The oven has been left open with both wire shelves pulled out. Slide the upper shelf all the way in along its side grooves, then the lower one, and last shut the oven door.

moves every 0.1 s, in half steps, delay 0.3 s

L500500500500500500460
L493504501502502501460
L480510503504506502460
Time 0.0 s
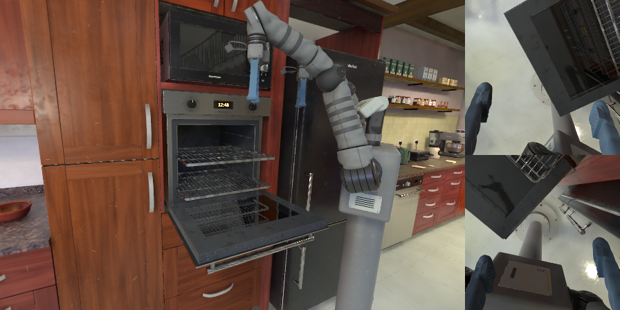C511 R581487527500600500516500599124e648463556 L517487443500600500516500599124e588463460

L460528506507514504460
L437548511513524505460
L423568515520530504460
L420584517528532504460e447516484
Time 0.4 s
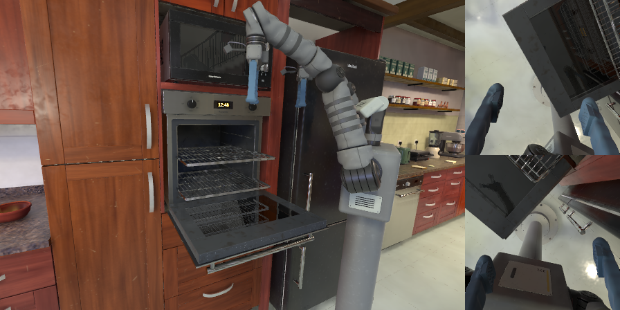C511 R581487527500600500516500599124e648463556 L515488444499600501518499598085e587463460

L426596523532534504460e453516486
L437602527534532505460e461514488
L448606536536530509474e470514497
L459608541537528511500e473518512
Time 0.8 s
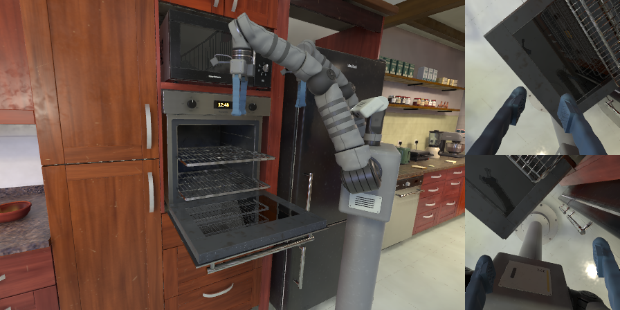C511 R581487527500600500516500599124e648463556 L503499446499599514535488593037e579466460

L469610549538526514500e475520525
L476610555537524516500
L482610566538524519500
L489608574538522519500
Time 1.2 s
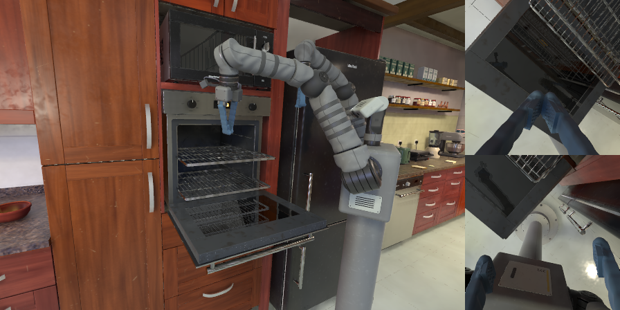C511 R581487527500600500516500599124e648463556 L494518452499594534552471581000e573468459

L490604584538520519500e482516515
L490598593536518518500e480518516
L488588601532514516500e476522519
L483576605528512515500
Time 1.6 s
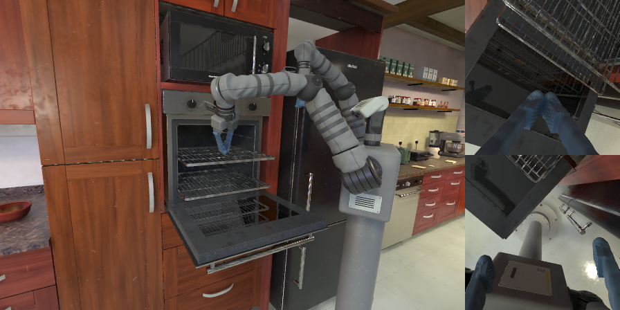C511 R581487527500600500516500599124e648463556 L491536463497584555565460565000e569472463

L478556598521508512500
L476534581514504508500
L473516570509500505500
L470504568
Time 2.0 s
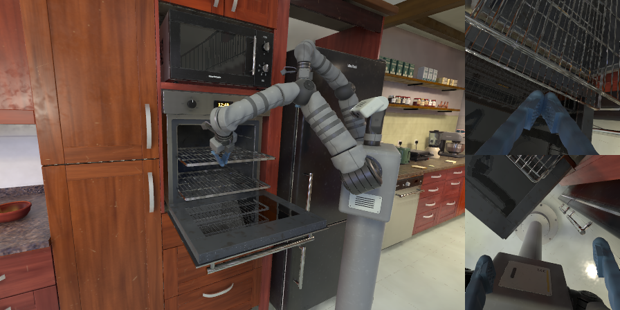C511 R581487527500600500516500599124e648463556 L489551480495572569574456550000e565475466

L460502581504498500500
L449500600506498501500e480540544
L440500613506498501500e478548545
L438500621505498503500e477554547
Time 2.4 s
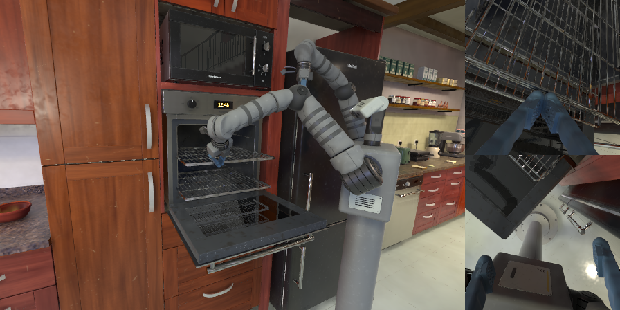C511 R581487527500600500516500599124e648463556 L484554493494568573576455548000e562480472

L436500625505498503500e474560547
L435500626508496502500e471562541
L440500618
L448500604506498501500
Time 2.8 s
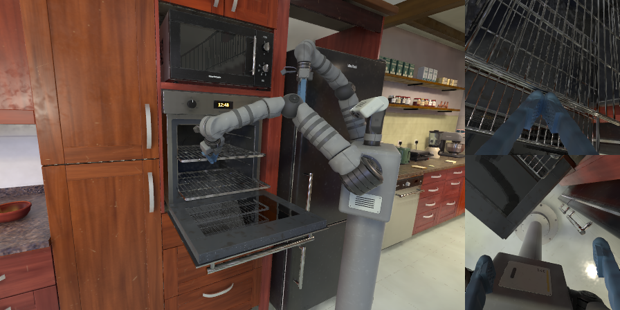C511 R581487527500600500516500599124e648463556 L474554511493566575576454547000e558488479

L457500582505498503500
L469500561e483546523
L478500540e490538522
L484500530
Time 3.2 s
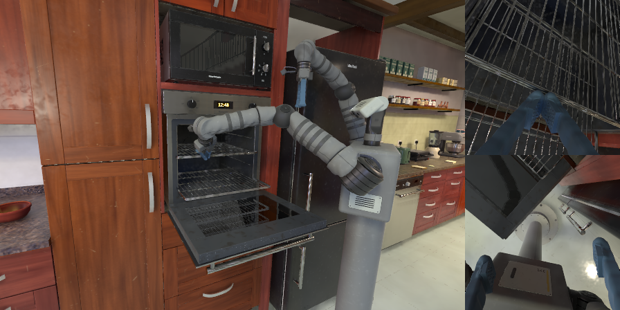C511 R581487527500600500516500599124e648463556 L465554531493564577575453546000e553498485

L488500521502498501500
L491500516
hold
hold
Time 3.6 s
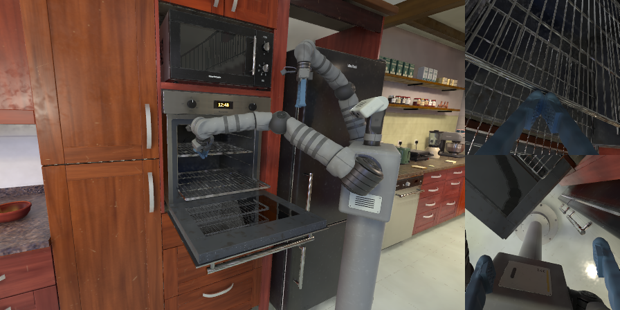C511 R581487527500600500516500599124e648463556 L461554538491563578576453546000e550505488

hold
L498506499501500503500
L504514484500502504500
L517530457495504509500
L532546429491506511500
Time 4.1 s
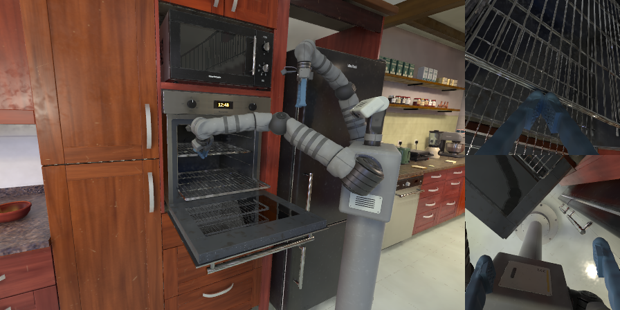C511 R582487527500600500516500599124e648463556 L461554538491562578575453546000e550506488

L545552406491508513500
L551560396490508515500e524460493
L554564390489510517500
L556568389488512518500
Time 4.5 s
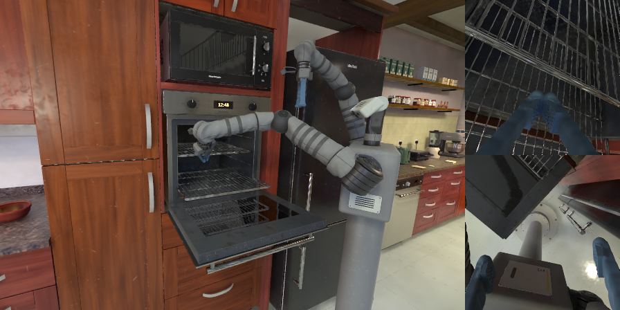C511 R581487527500600500516500599124e648463556 L464559531490563577579458545000e552504489

L555570391488512518500
L554574393488514518500
L554578397488514521500e492480468
L551582403489516524500
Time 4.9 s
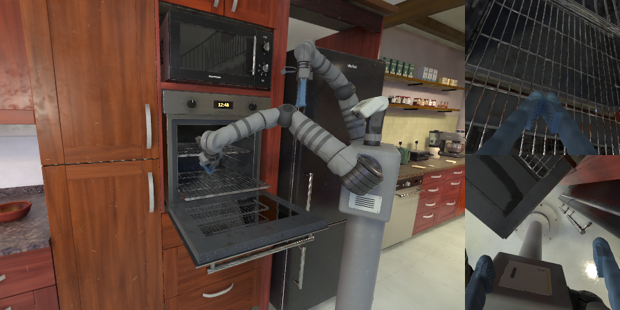C511 R581487527500600500516500599124e648463556 L473570512487566574585469543000e556498488

L545584422490518526500
L534582446492520527500
L515570481494518524500e477528501
L499552511497514519500e482542524
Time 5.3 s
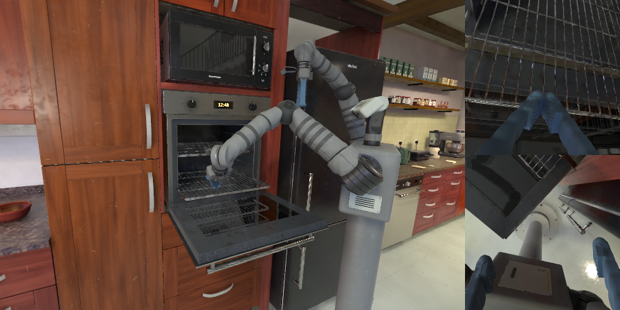C511 R581487527500600500516500599124e648463556 L481583495483568571591483537000e555494484

L486532533499510511500e492542535
L479514546502506505500
L468504562503504504500
L460500581504504502500
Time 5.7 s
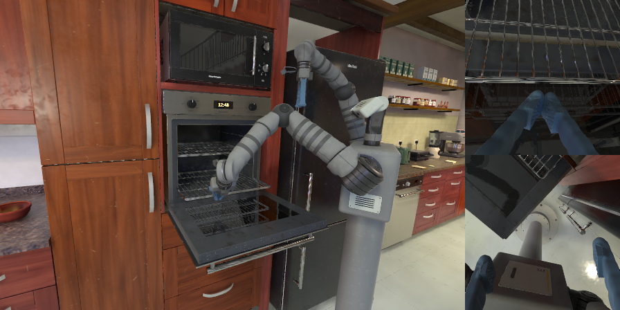C511 R581487527500600500516500599124e648463556 L484594492481568571596497528000e551498482

L448500602504504502500
L442500614506506501500
L440500622505506503500e492552527
L440500622505506503500
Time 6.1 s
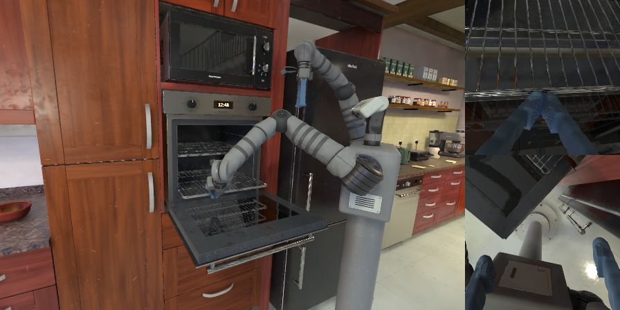C511 R581487527500600500516500599124e648463556 L478595503482567572597499525000e551504488

L445500612505504503500
L451500597505504503500
L462500573
L473500554504502502500
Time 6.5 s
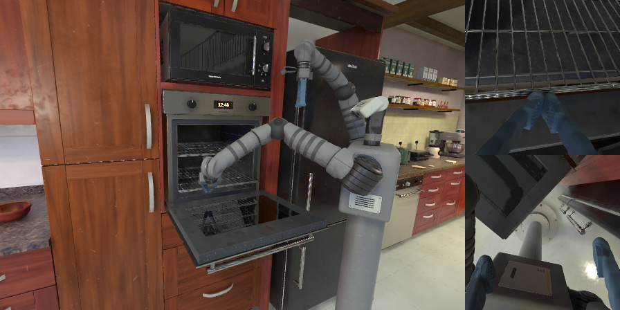C511 R581487527500600500516500599124e648463556 L468595523485565575598498521000e550512493

L480498537504500502500
L486500526
L488498518
L493500512
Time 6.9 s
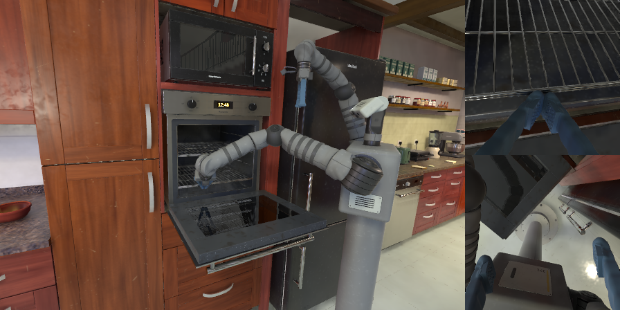C511 R581487527500600500516500599124e648463556 L462595535486563576598499519000e547520494

hold
L493500508
hold
hold
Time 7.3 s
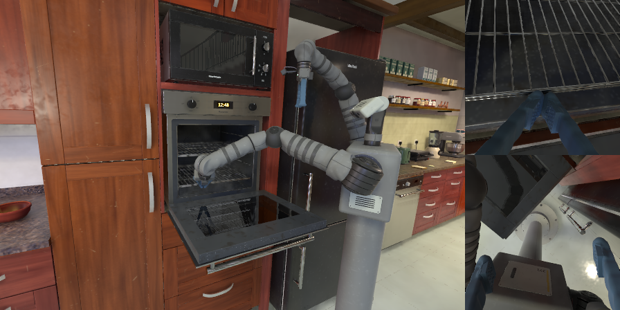C511 R581487527500600500516500599124e648463556 L461595538486562577598499519000e547522495

hold
L497498494498498499500
L501496478496498500500
L510492444489496499500
L523488412486494497500e518454496
L536482390482490495500e525440496
R500500500 L543480377481488494500e529436493
L550480372480488496500
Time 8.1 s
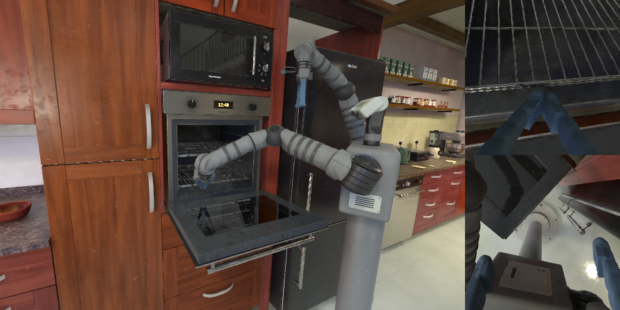C511 R581487527500600500516500599124e648463556 L462594533485565574598499521000e547520495

L553478371481488497500
L555480371482490495500
L557482372484490496500
L559484373487490495500e518446476
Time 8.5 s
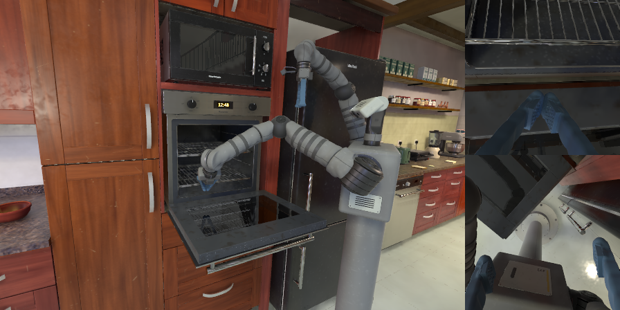C511 R581487527500600500516500599124e648463556 L468591512481573566596500528000e552510494

L561486374489490496500e515446469
L561488374490490497500e510448462
L561492374490490497500e504452456
L562496372495490497500
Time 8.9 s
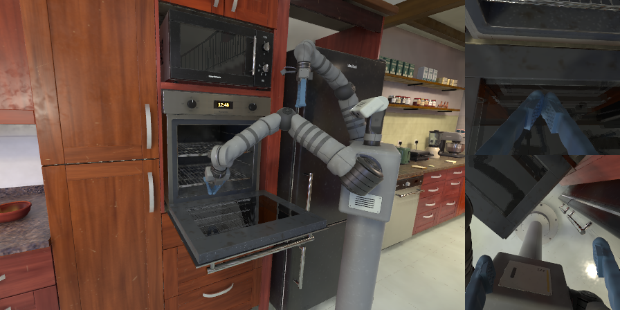C511 R581487527500600500516500599124e648463556 L478588491478578558594501534000e556501492

L561500374496492498500
L561506374500492500500
L560510375502492501500
L559516377504492500500e473466396
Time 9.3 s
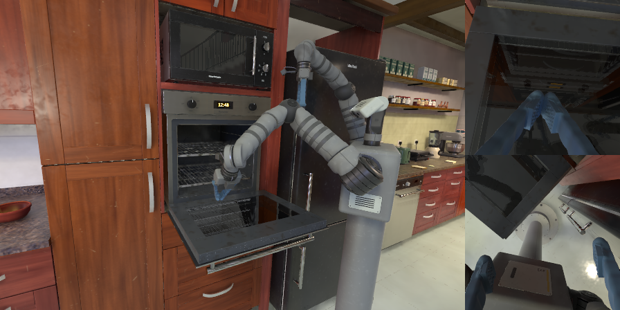C511 R581487527500600500516500599124e648463556 L488586470475581554592502540000e557493485

L558520379508494502500
L558526379509494505500
L558534379511494506500
L556542382512494507500
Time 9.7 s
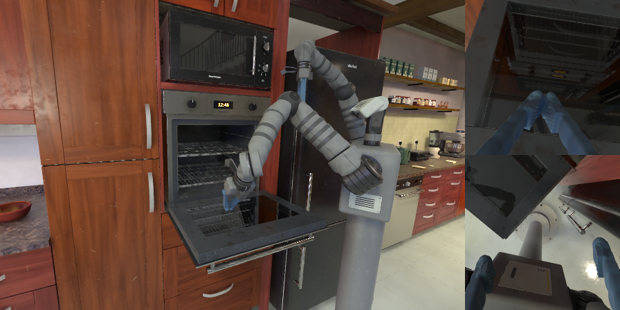C511 R581487527500600500516500599124e648463557 L497588449472579554590502544000e554486471

L552550385514494508500
L547564394517494511500e474530319
L540580406518494512500e480550313
L531600428517492514500
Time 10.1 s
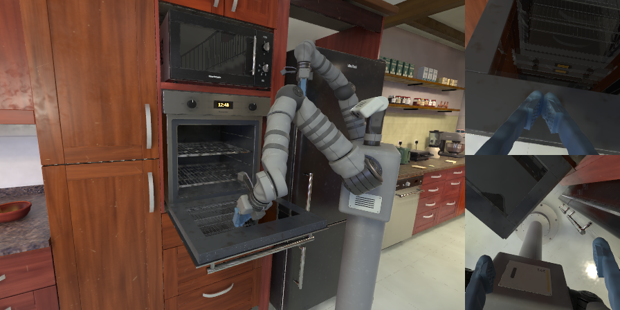C511 R581487527500600500516500599124e648463557 L507594428467574558588502547000e548483447

L516616454518490517500
L498626483515490518500
L483628506514490517500
L468624528512490516500
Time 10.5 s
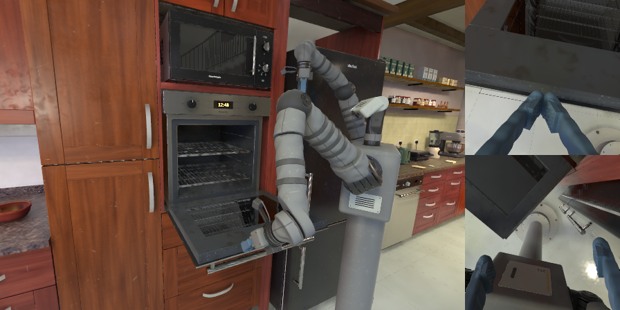C511 R581487527500600500516500599124e648463557 L513608413459565565586503551000e544491416

L457614545511490513500e496614416
L446592557509490512500
L437568564507492508500
L446538557
